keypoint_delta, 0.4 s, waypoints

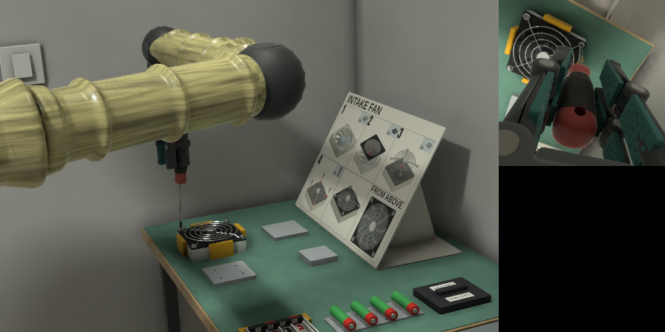R -186 434 1582, 0 100 1, -50 -1 86, 31. Base. Camera 631, -2 28 96, 100 6 0

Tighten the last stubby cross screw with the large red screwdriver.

R499501503469500524532501474
